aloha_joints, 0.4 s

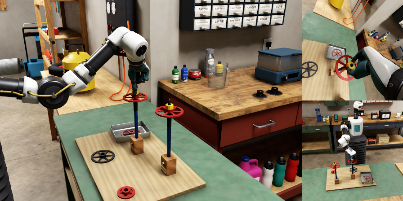R joints 70 11 61 38 -105 -45, 656 -241 303, 0 0 -100, 60 80 0, 11, tips 14 28 124, 15 65 126, 7 44 69, -10 40 61, -21 40 55. Torso joints 332. Base. Camera 129 -1136 650, 52 78 -35, 83 -56 -1
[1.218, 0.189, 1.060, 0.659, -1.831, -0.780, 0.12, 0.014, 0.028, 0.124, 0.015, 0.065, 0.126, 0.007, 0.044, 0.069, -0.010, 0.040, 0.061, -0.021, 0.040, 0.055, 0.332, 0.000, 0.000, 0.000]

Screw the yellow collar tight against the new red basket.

[1.046, 0.065, 1.373, 0.170, -1.736, -0.138, 0.00, 0.017, 0.048, 0.119, 0.018, 0.045, 0.119, 0.007, 0.044, 0.065, -0.010, 0.041, 0.058, -0.021, 0.041, 0.052, 0.332, 0.000, 0.000, 0.000]
